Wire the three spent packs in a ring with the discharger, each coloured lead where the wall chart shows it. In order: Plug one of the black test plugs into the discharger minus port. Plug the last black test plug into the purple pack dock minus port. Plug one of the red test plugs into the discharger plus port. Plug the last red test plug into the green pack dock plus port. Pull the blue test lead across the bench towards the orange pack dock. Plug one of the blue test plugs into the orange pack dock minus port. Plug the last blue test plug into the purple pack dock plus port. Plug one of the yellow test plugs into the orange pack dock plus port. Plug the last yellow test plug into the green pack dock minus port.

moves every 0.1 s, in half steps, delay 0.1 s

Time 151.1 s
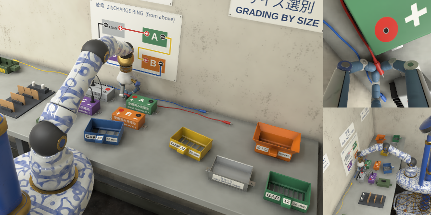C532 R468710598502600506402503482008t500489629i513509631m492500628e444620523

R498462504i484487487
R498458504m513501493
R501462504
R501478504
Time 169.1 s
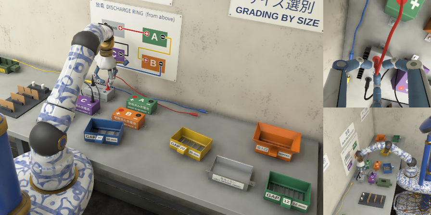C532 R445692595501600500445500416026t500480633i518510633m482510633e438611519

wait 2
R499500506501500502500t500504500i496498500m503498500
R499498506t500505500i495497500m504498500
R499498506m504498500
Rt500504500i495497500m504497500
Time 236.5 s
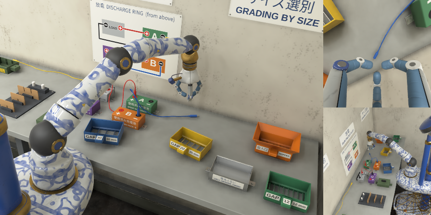C532 R540687560508600505494495600023t500481633i516510633m483510633e468622510

R515568514500494497500
R505538511
R500516507
hold
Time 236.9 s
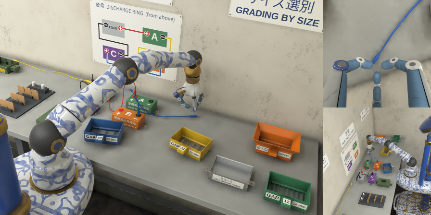C532 R544700562509599506488495599023t500481633i516510633m483510633e472630512

hold
hold
R502512503
R503522505502502499500
R505534507
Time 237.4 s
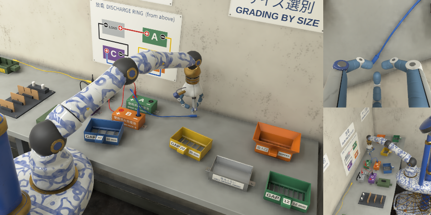C532 R545701562510599506488495599023t500481633i516510633m483510633e472631512

R505538507
R505534504500502500500
R502526503
R500514503
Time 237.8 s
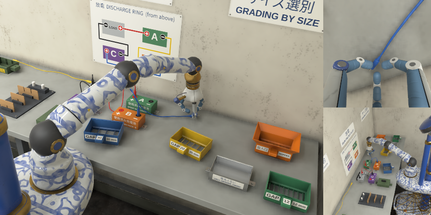C532 R546708563510599507489494599023t500481633i516510633m483510633e473634513

hold
hold
hold
R500504503
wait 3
R498504504
R498508504
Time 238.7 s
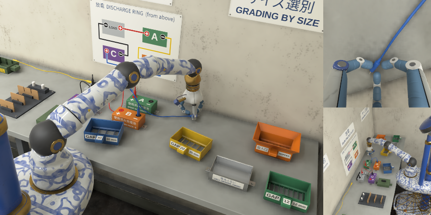C532 R546710563510599507489494599023t500481633i516510633m483510633e473635513

R498512501
R498510501
R500508503
R500508503
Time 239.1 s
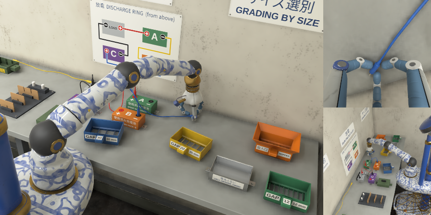C532 R546711563510599507489494599023t500481633i516510633m483510633e473635513

R500508503
R500502503
hold
hold
hold
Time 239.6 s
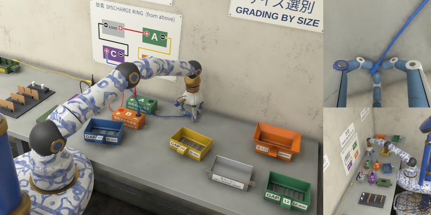C532 R546712563510599507489494599023t500481633i516510632m483510633e474635513

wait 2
Rt500503500i499499500m502499500
R500506503t500506500i496497500m504498500
Rm504498500
Rt500499500i496497500m501500500
Rt500501499i498499499m502498499
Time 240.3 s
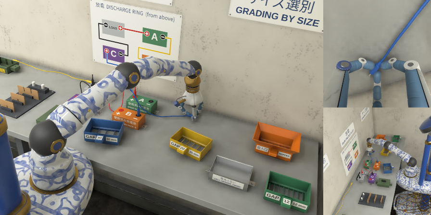C532 R546712563510599507489494599016t500485633i514508633m486509633e474635513

Rt500503498i496498497m504497497
Rt500504498i497498497
Ri498498498m502498498
Rm501498500
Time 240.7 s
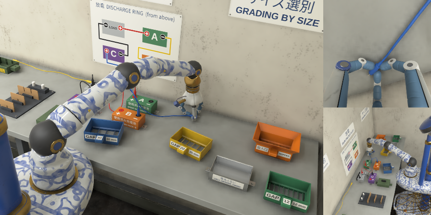C532 R546712563510599507489494599014t500485632i512508632m488508632e474635513

Rt500502499
Ri499497499
hold
hold
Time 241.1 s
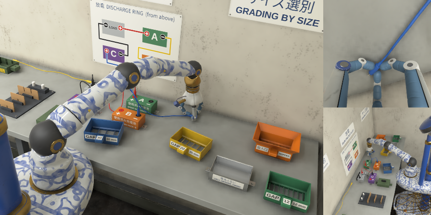C532 R546712563510599507489494599014t500485632i513508632m488508632e474635513

hold
hold
R497498502t500505497i496495496m503497497
R497492502t500508495i492493493m507494494
R500484503t500510494i490492492m510493492
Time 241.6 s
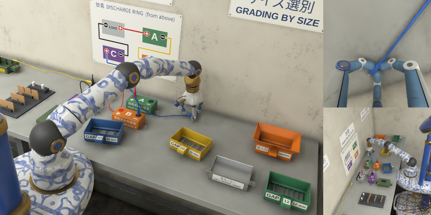C532 R546711563510599507489494599013t500485632i512507632m488508632e473635513

R500478503m509493493
R498466501t500510494i492492494m506493495
R494458499m503492496
R496472501i493491494
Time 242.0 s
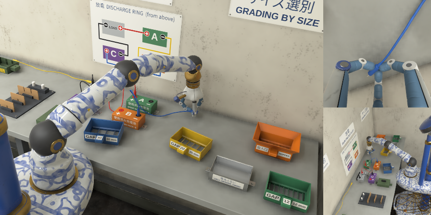C532 R546705563510599507489494599009t500486632i510507631m493508630e473633512

hold
hold
hold
hold
R493480500499492498500t500511493m502491496
